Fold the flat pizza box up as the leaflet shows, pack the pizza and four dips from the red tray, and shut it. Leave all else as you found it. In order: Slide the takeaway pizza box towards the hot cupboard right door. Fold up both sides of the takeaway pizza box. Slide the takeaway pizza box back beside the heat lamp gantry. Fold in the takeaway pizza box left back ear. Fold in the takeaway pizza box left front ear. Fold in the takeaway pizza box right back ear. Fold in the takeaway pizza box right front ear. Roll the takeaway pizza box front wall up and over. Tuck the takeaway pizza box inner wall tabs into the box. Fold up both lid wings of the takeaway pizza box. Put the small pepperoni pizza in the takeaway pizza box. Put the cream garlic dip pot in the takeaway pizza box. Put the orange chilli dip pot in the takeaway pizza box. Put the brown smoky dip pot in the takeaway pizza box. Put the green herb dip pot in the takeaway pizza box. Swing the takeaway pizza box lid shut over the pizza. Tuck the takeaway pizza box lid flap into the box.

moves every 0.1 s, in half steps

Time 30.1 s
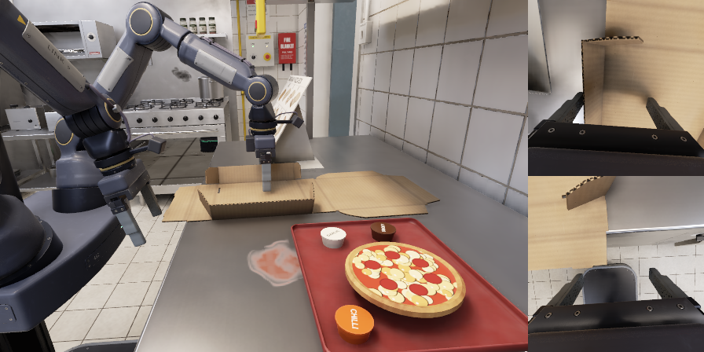C519 R444571385526597501506500400110e412456334 L504568434500600502506502400105e438471453

hold
R517532502 L497514500
R533560502 L499526501
R530544503501500501500 L500524503
R517504502506500500500 L500518503
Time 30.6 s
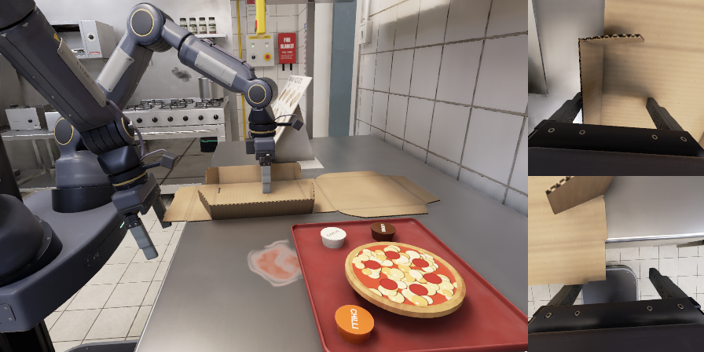C519 R449579385525597502507500400110e422459339 L504569434500600500506500400104e438472453

R513472504510498498500
R516454506513496501500 L496516502507500501493
R527446508516492503500
R539446511519488506500 L493516502507500501484
R547452513519482512500 L494516497
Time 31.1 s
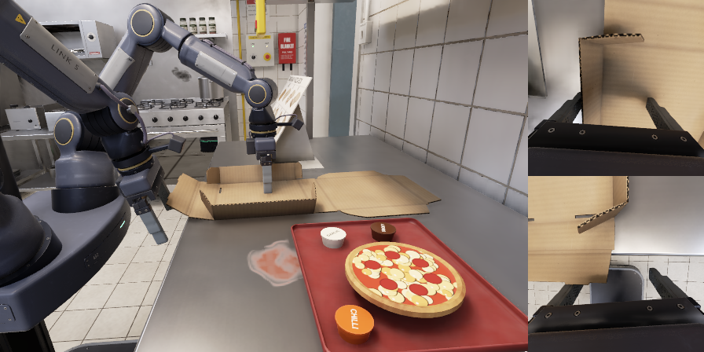C519 R454569386522596515515512402110e413458329 L504569434501600500506499400103e438472454

R555456514518476519500 L494516495507500504474
R557460514518472524500 L494516497
R557464514516468527494 L494516497
R560464508514464529500e580556470 L494516495
R558468501512462529483 L494518492
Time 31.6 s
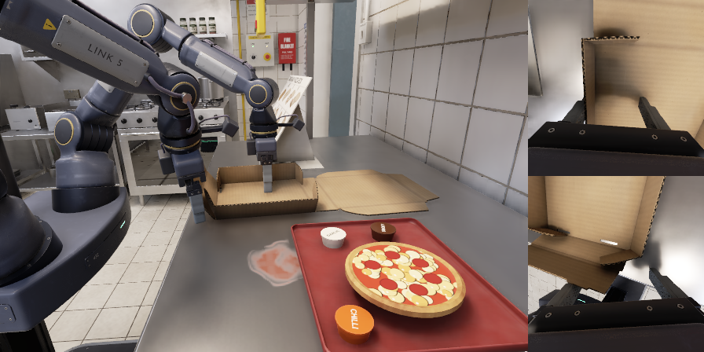C519 R468558390494595532537532413110e425467319 L504569432501600500507500400077e439472452

R545478503513464522500 L494518492
R526488510515470513474
R509494514515482508500
R502494515512492508497
R498492517510500507500
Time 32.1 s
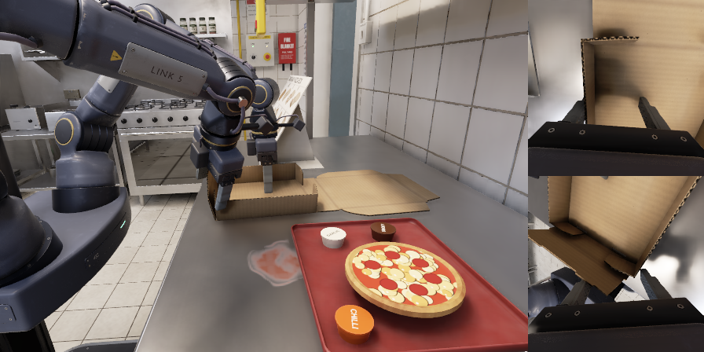C519 R475555391473588539550547427080e438478317 L504569431501600500507500400077e439472452

R499492516510506507500
R508492515512524505500
R515494513512544505500
R518498513510556504500
R518502510507556501500
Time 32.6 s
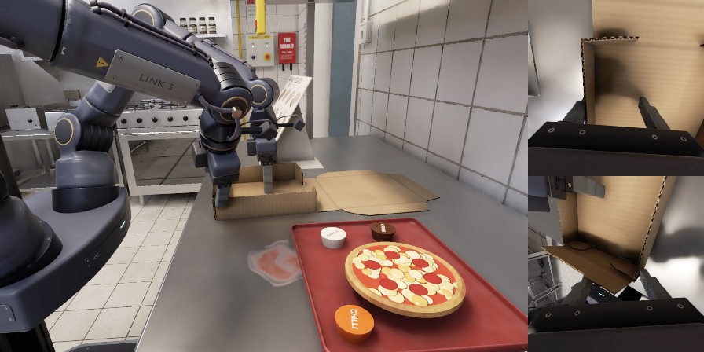C519 R478554395482583553526556421080e434477315 L504569431501600500507500400077e439472452

R510502507504536501500
R504500504
hold
hold
R517508505494510497500
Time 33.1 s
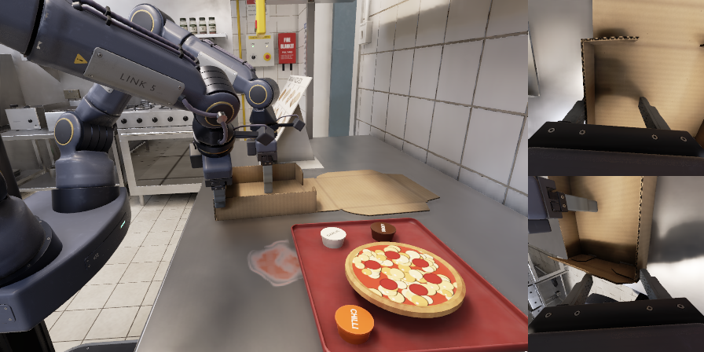C519 R479554395490582556514557419080e432475314 L504569431501600500507500400077e439472452

R534516507489516498500
R533520508481512497500
R526524507479506497500
R513526506476502497500
R509528505476500497500
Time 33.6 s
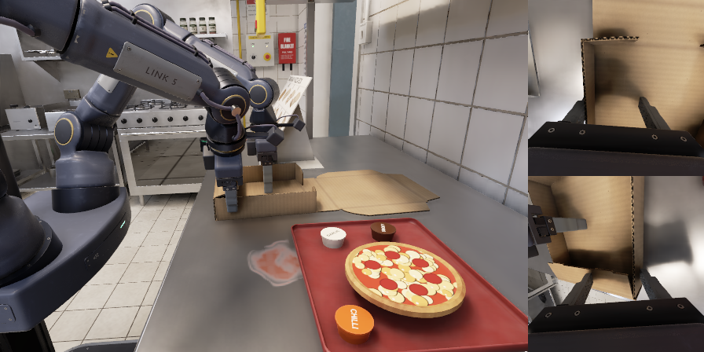C519 R486559397496590543509544410080e436474323 L505569431501600500507500400077e439472452

R500524506476500497500
R496518504476500497500
R492514506474500499500
R490512505474500499500
R486512504477500498500
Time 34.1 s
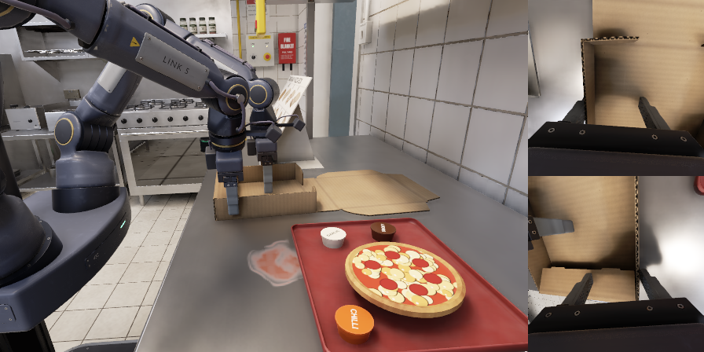C519 R486563397498597524509524403080e438471333 L505569431501600500507500400077e439472452

R483514501479502500500
R483512492480514501500e501496525
R484510485482528502500
R483508477482538502500
R482508476485540502500
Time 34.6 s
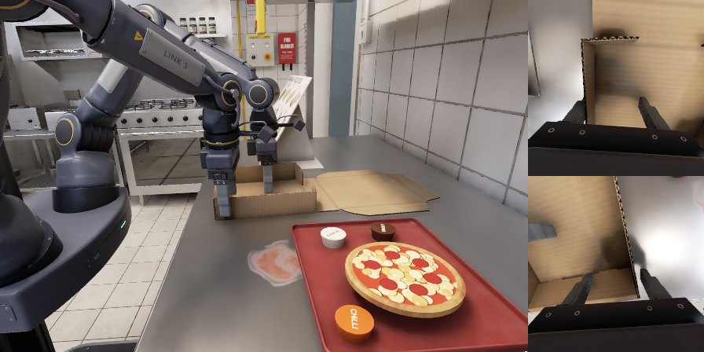C519 R483565395501600508490508401080e437469339 L505569431501600500507500400077e439472452

R479514481489552503500
R475518491493566502500
R473514503496572502500
R472506510497570503500
R473502516500568506500
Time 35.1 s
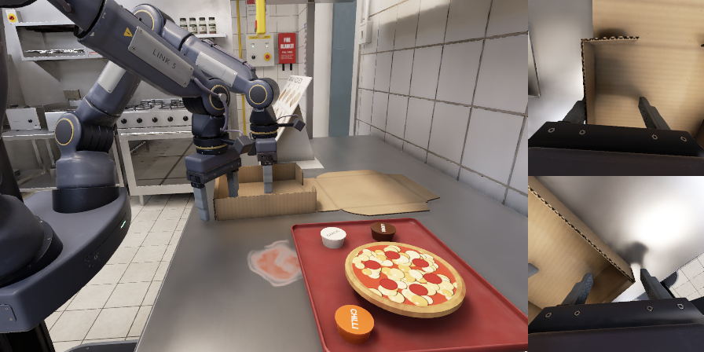C519 R478567394502600503436503423080e433465345 L505569431501600500507500400077e439472452

R473500521503568508485
R480500528509568511500
R489500530515564513465e506502503
R499500528522560512500e509506490
R506500524526550510460
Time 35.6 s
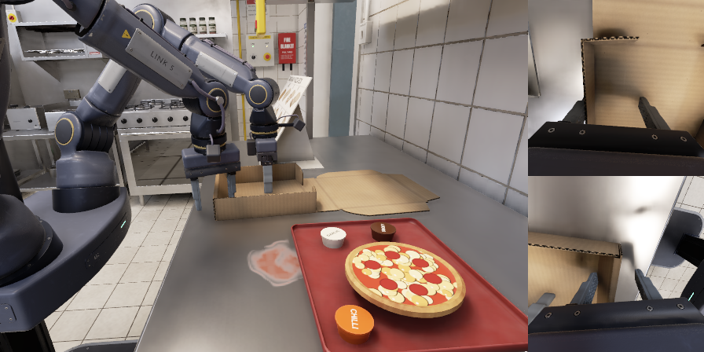C519 R476567401498599513403501474055e432464348 L504569431501600500507500400077e439472452

R507498517529528510469
R506498511530508511469
R499498510533500511500
R498500509532498510490
R497502506520498507490
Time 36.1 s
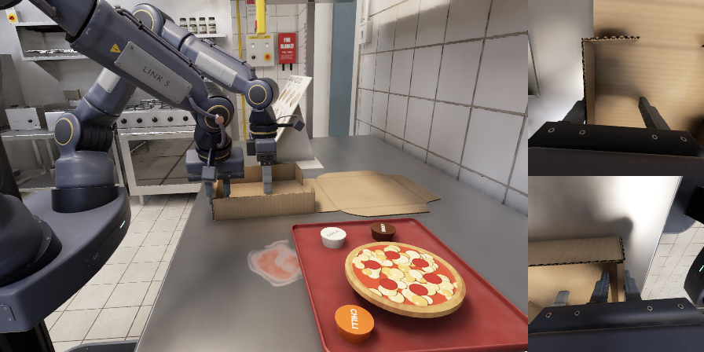C519 R477566404494592540401499488022e434467337 L504569431501600500506500400077e439472452

R499504504509498505490
R497500503503496497490
R495496503502496489490
R495492503503496484491
R497488503503496484492
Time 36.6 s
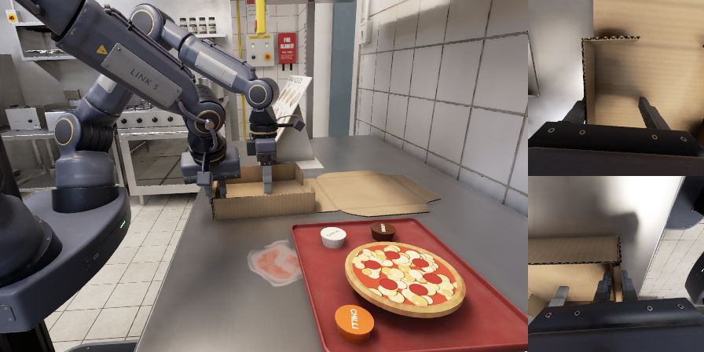C519 R476566404500590543401506488016e432466335 L504569431500600500506500400077e439472452

R497490503502498491492
R499494504500498500493
R499506504500498508493 L494518500
R499518504501498514493
R500528503501498514500
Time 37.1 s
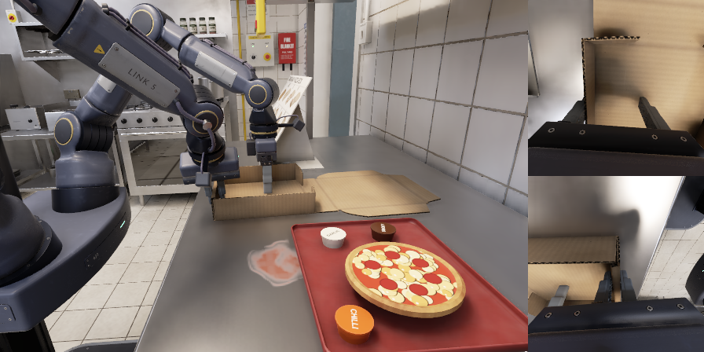C519 R476566404498590544401504488013e432466335 L504569431501600500506500400077e439472452

R500536503499498513500
hold
R499532501
hold
R499526501
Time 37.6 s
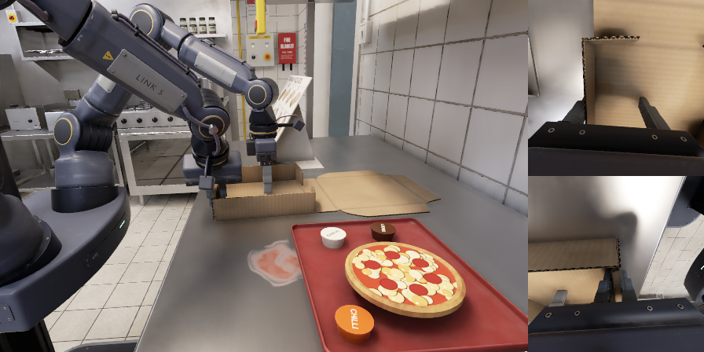C519 R476567404495590544401500489014e434468336 L504569431501600500507500400077e439472452

R499522501
R499512501499496501500
R499500501
R501492501500496497500
R503486503500496492494
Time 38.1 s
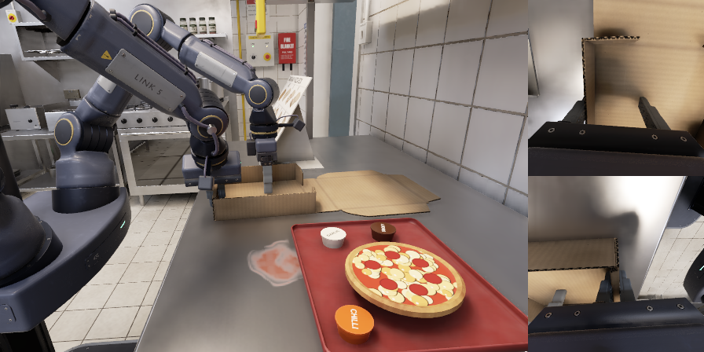C519 R476567404496590544401502488010e433467335 L504569431501600500507500400077e439472452

R502480504501498487495
R500478506501498484495
R499482504501498487495
R500486503503498494500
L494520500507500501500
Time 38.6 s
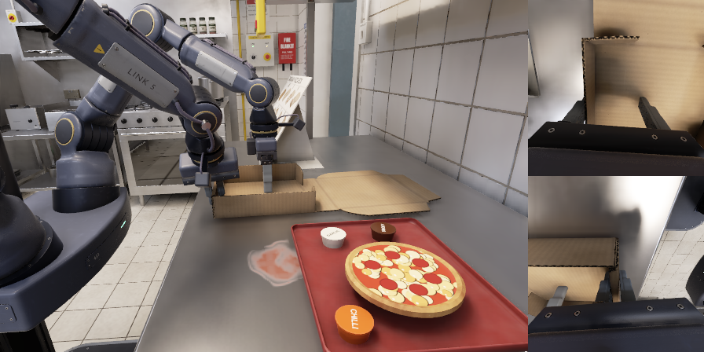C519 R476566404500590543401506488011e431465336 L504569431500600499506499400077e439472452

R501490501501498496500
R501502501501498501500
R501514501502498507500
R501520501500498508500
R501524501498498509500
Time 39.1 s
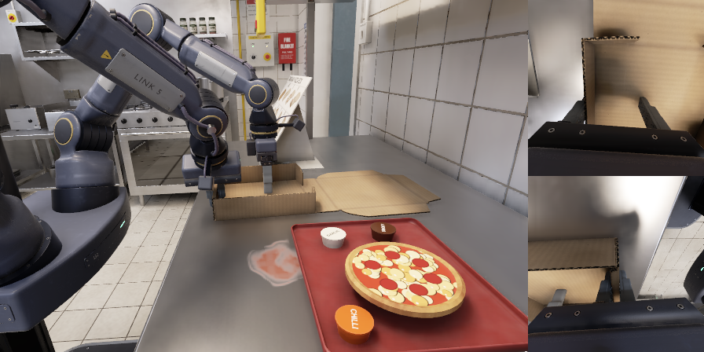C519 R476567404496590544401501488010e434467336 L504569431501600500507500400077e439472452

R501528501
R501532501499498501500
hold
R501526501499496501500
R501526501
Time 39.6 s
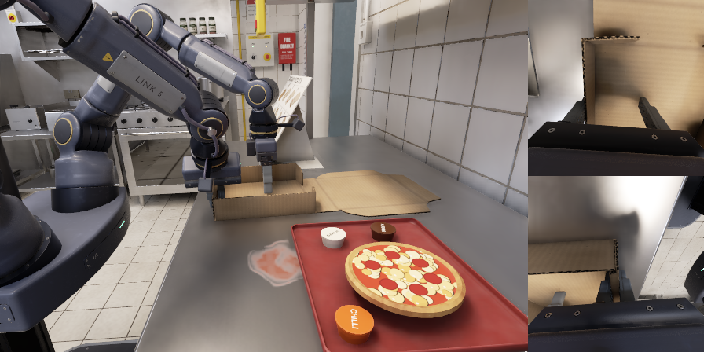C519 R476568404496590544401501488010e434468336 L504569431501600500507500400077e439472452

hold
R501524501
R499514501499502501500
R494500500499506501500
R493488502500506497500
R492478500500502494500
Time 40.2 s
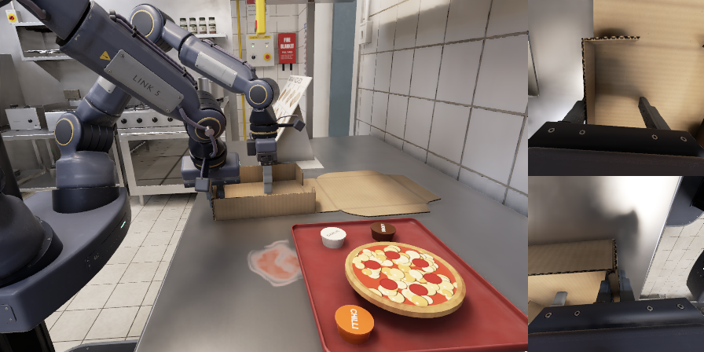C519 R476568404497590544400501492010e433467336 L504569431500600500506500400077e439472452

R493474502501500493500
R496478502
R497490500501498496500 L496522504
R497502500501500499500
R497510500501500501500
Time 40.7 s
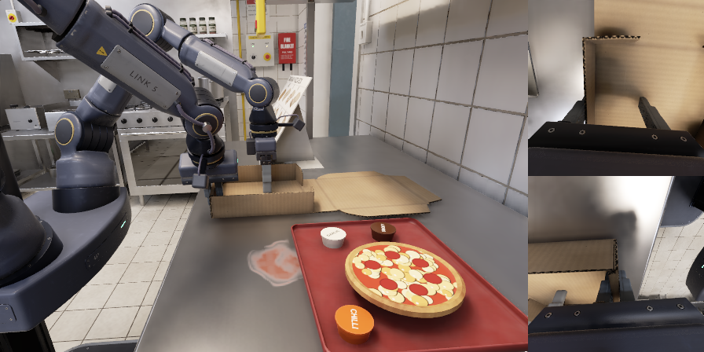C519 R475567404498590544400501492010e432466336 L504569431500600499505499400077e439472452

R499512499500498503500e515512495
R499512499499498504500
R499518499497498506500
hold
hold
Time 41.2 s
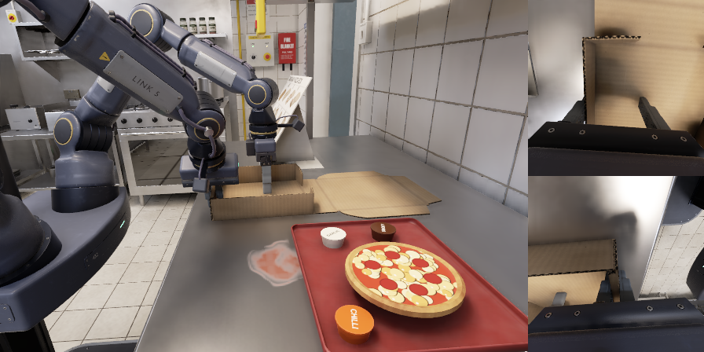C519 R475568404496590544400499493009e434467335 L504569431501600500506500400077e439472452

R499504499
R499492499
R499480499
R497472500
hold
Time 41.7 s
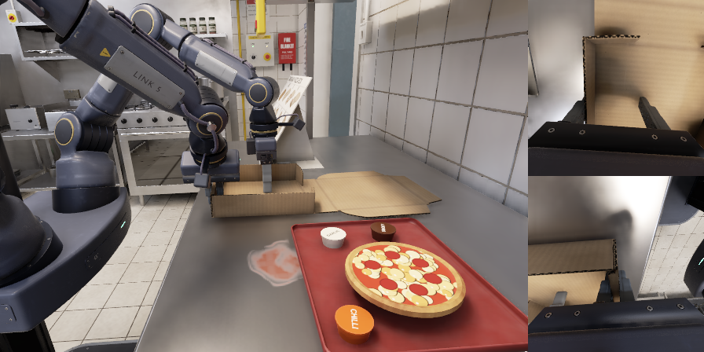C519 R475566404494590544400497492009e433467336 L504568431500600499506499400078e439472452

R496484502 L496520504
L496504504
L496484504
L496456504
L494432500504500498489
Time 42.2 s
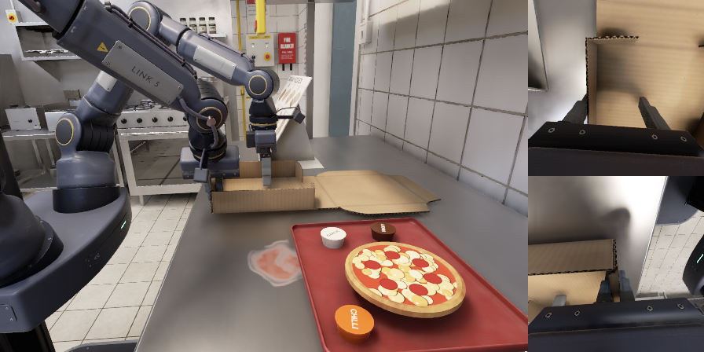C519 R475564404495590544400498492009e431466335 L504562431499600501506501400078e437470452

L483430498500500500500
L466442496493500502467
L443464495488498505500
L427482491482498505460
L420494490479500508460
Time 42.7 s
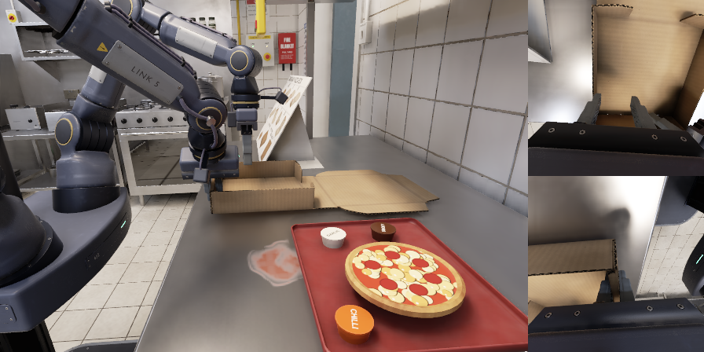C519 R475564404495590543400498492009e431466335 L491552429497599490507491401042e426463458

L420496490479500508460
L422496492481498507465
L429500493481498507500
L452512494488500505500
R500502500 L477526498495500503500
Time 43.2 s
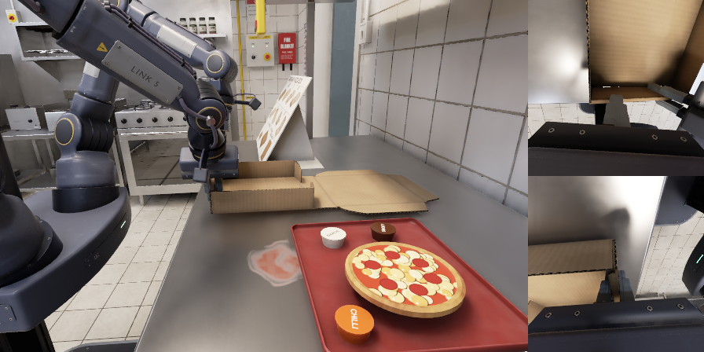C519 R475564404495590543400498492009e432466335 L475553427492597476508476403000e415458467

R500508500 L493528499
R499510501 L496526502
R499512501 L497522500500500500500
R499510501 L499520499
R499512501 L497520500
